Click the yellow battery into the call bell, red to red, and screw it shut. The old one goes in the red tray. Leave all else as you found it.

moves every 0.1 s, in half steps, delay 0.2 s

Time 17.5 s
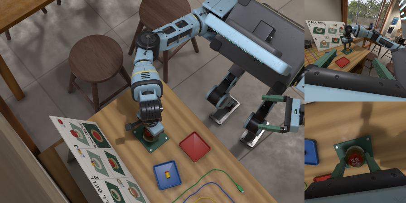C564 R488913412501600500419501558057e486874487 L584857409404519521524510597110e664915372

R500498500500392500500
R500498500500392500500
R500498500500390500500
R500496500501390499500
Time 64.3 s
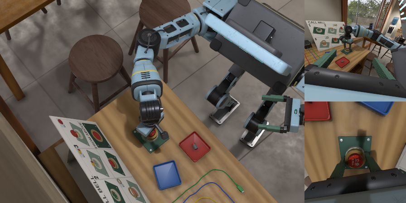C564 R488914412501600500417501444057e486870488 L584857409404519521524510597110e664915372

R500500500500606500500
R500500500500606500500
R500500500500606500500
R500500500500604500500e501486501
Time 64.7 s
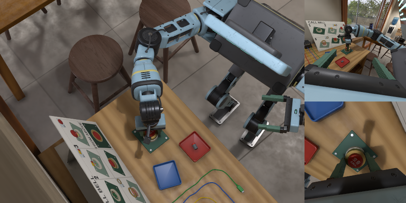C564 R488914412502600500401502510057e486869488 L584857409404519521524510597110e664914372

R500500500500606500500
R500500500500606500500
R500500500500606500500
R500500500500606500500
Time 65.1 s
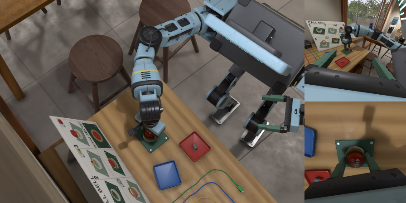C564 R488914412502600500437501578057e487867488 L584857409404519521524510597110e664915372

R500500500500606500500
R500500500501606501500
R500500500501606501500e506486500
R500500500500606500500
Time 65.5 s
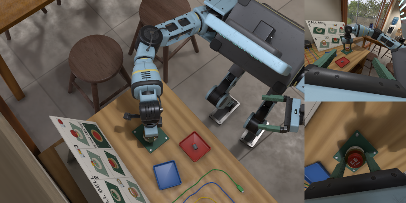C564 R488915412502600500511500599057e487866488 L584857409404519521524510597110e664915372

R500500500500604500500
R500500500499592501500
R500500500500472500500
hold
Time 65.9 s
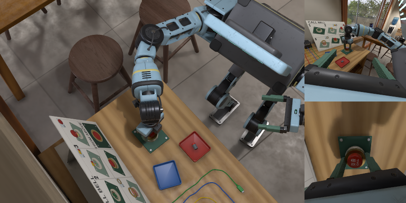C564 R488915412501600500575499566058e488863489 L584857409404519521524510597110e664915372

hold
hold
hold
R500500500500500500524
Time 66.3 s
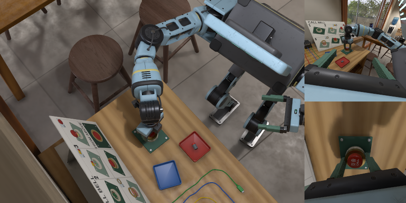C564 R488915412502600500560499580056e488864489 L584857409404519521524510597110e664915372

hold
hold
hold
R500492500
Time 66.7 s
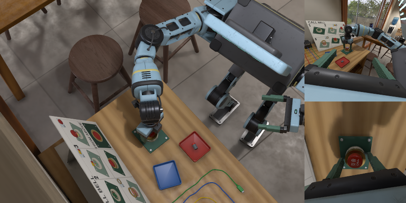C564 R488915412502600500560499580080e488864489 L584857409404519521524510597110e664915372

R500468500
R501446501
R505432506497498503500
R509430516490494506503
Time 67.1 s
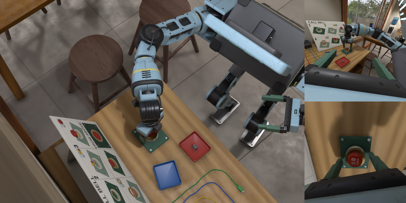C564 R488910412502600500560499580080e489862488 L584857409404519521524510597110e664915372

R514440528482490510500
R519452537476488516500
R523460538475488517500
R523464538475486517504e473502566
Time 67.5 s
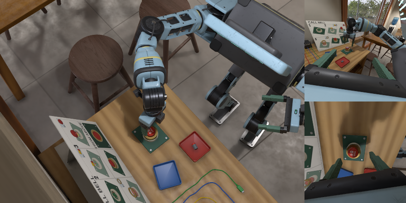C564 R491897416496599490556510582083e486855499 L584857409404519521524510597110e664915372

R523466538478486517500e472520556
R522468540478488517500e475522554
R522466540477488520500e480518553
R519468537479488519503e486512547
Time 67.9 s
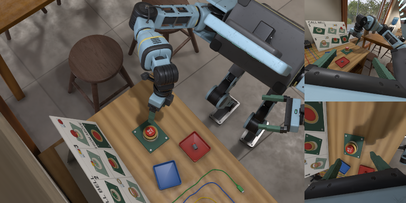C564 R496888426483594469543535583087e480857512 L584857409404519521524510597110e664915372

R517474528484492515500e491508535
R512482519490494509500e493510519
hold
hold
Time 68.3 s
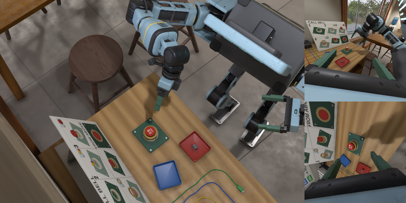C564 R500882432475586456533551580090e478859520 L584857409404519521524510597110e664915372

R500500500500500500500
hold
R500500500
hold
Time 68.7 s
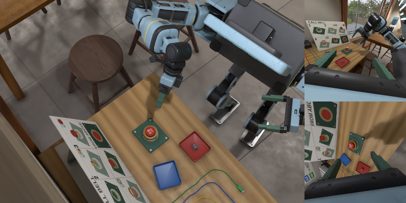C564 R500882433475586455532551580090e477860520 L584857409404519521524510597110e664915372

hold
hold
hold
hold
